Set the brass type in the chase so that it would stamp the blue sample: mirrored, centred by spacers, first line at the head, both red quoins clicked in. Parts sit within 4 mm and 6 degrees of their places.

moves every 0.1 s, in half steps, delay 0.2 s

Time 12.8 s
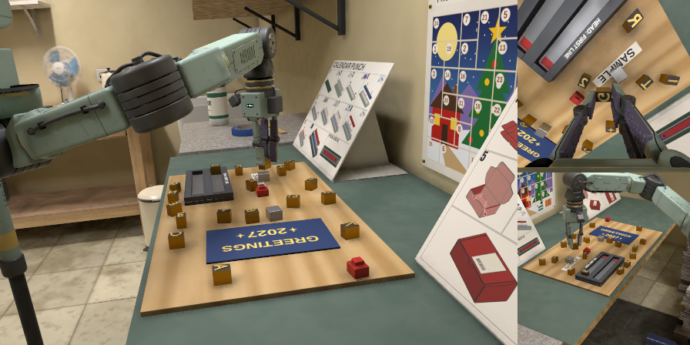C517 R499555488500600500561500579025e462509407

R408504553494574511500
R424508542496560511500
R448510530498542513500
R469512520500528510500
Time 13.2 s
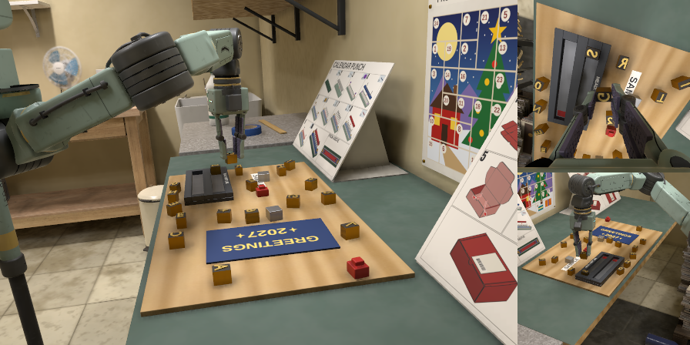C517 R478554499496600498593505535025e462501413

R486522515501512506500
R494528511
R499520508500500502500
R500506502
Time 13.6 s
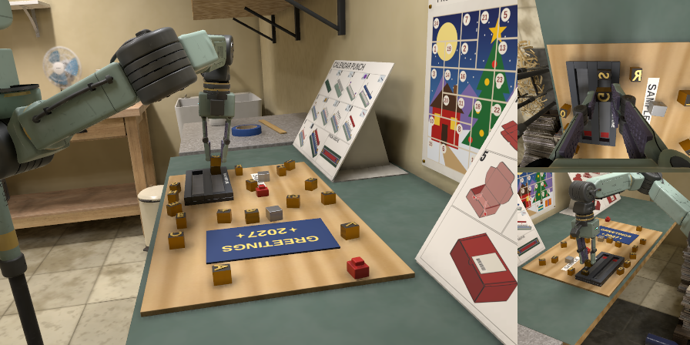C517 R471557504489599498598511514025e463501416

R500500500
hold
hold
R498502502
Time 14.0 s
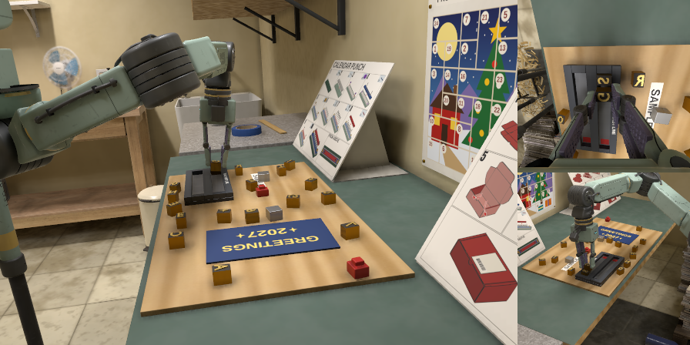C517 R470560505488599499598512514025e464502417

R499504504
R499508506
R501510504500500498500
R498510500501500494500
R496510501502500487500
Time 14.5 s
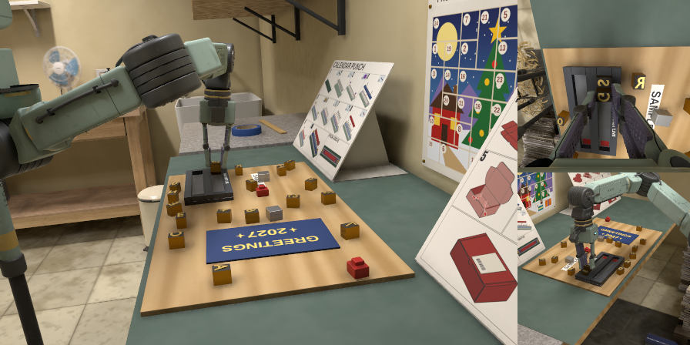C517 R470561506488599498598512514025e464503418

R496508501503500483500
R496506499503500485500
R498504498503500491500
hold
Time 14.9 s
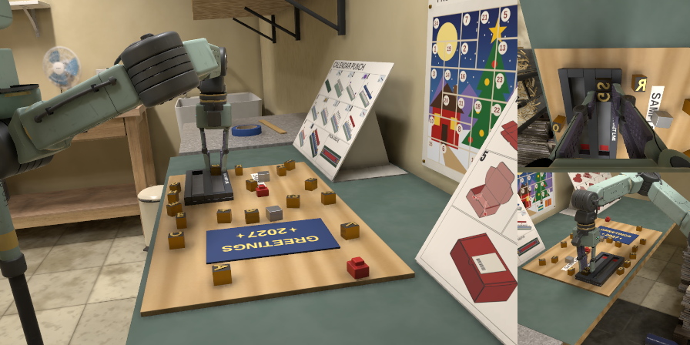C517 R469564506496600499599504514025e463502417

hold
hold
R500500500500500500510
R500500500500500500506
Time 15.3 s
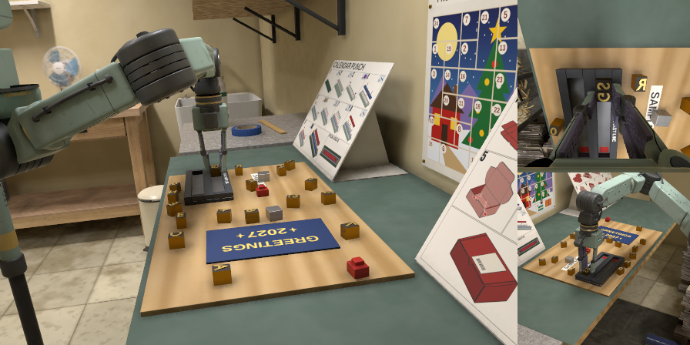C517 R469564506500600501599500514025e463501416

hold
hold
R500492500e502504502
R500476500e507516503
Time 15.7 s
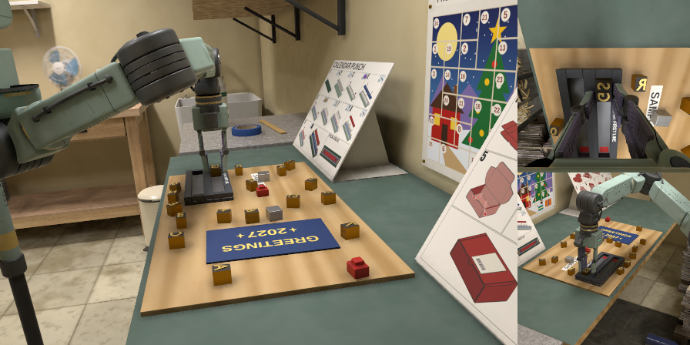C517 R469564506500600501599500514031e463501416

R497468496500506498503e504514499
R494470489500516498500
R487478476498532500500
R479486461498552502500
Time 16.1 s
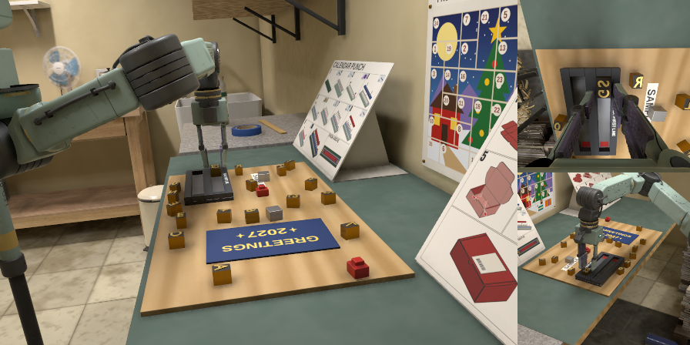C517 R469560506500600500599500512031e463503415

R470492447500572500500e474496448
R464494435500588500500e468502435
R461496430500596502500e461500430
R460498428500598502500e457504431
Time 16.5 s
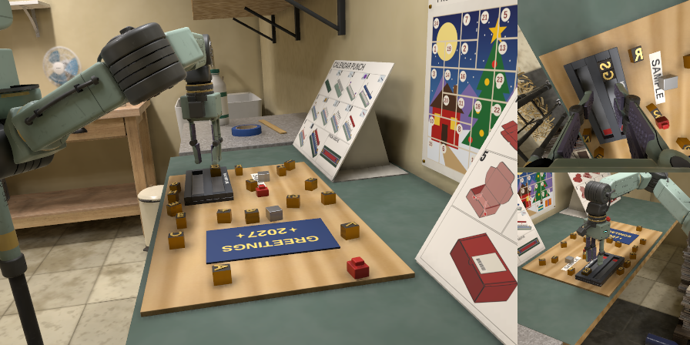C517 R466557500500600500599500483034e459500408

R460502428500598500500e444494429
R460506428498598500500e445502433
R464506433498590502500e449508440
R470506447500574502500e448500448
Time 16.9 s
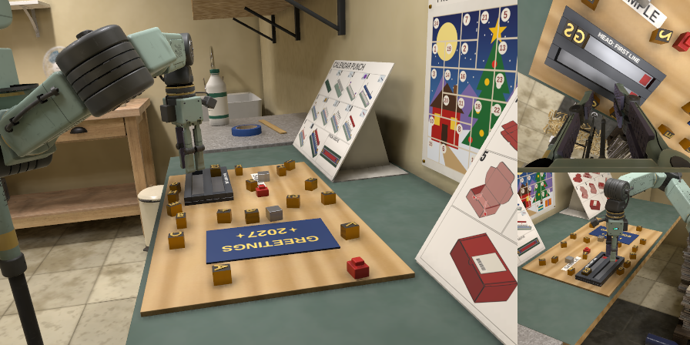C517 R456556482501600501556500417034e449500392

R479514461498554502500
R485526474498536502500
R494524487500518500500
R499512496500506500500
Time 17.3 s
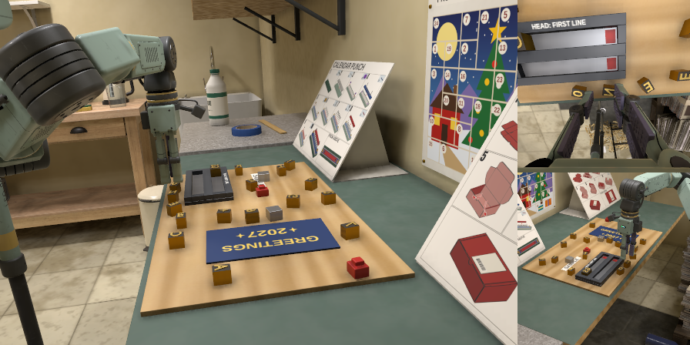C517 R450558470500600500503500400034e438500380

hold
R498500500
hold
R500506500500502500500
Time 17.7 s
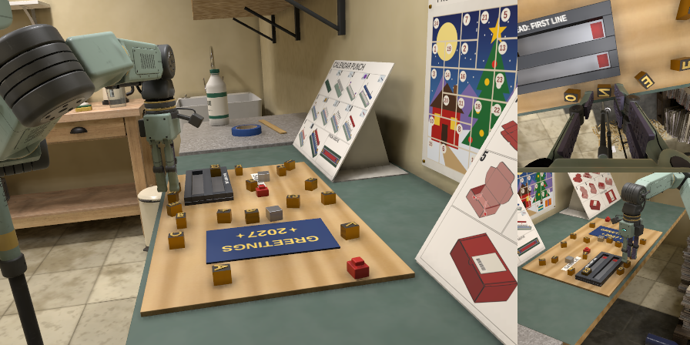C517 R449561469500600500495500400034e436500379

R500518500
R498526500500502500500
R500522500
R500512500500500500488
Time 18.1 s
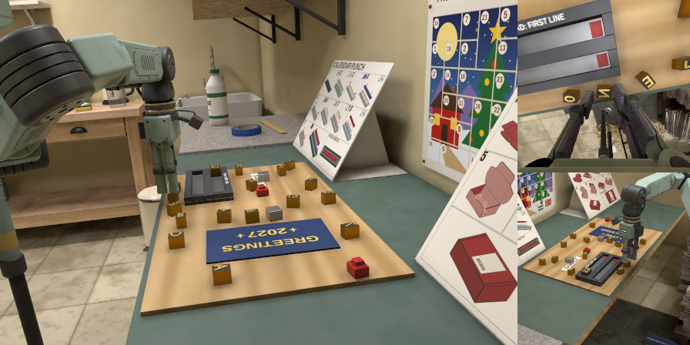C517 R449563469500600500494500400034e437500379

hold
hold
R500500500
hold
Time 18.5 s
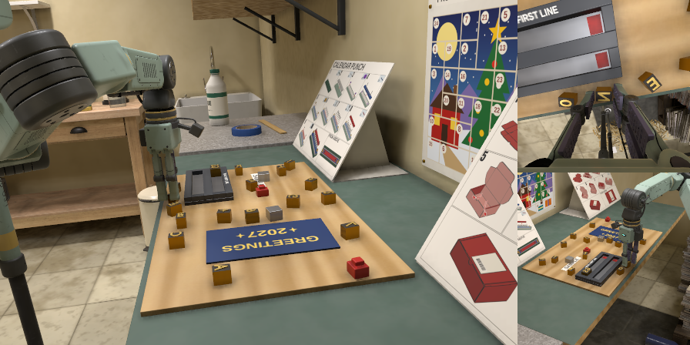C517 R449566469500600500493500400028e437501379

hold
R500488500500500500496
R500466500
R503452504500496500500
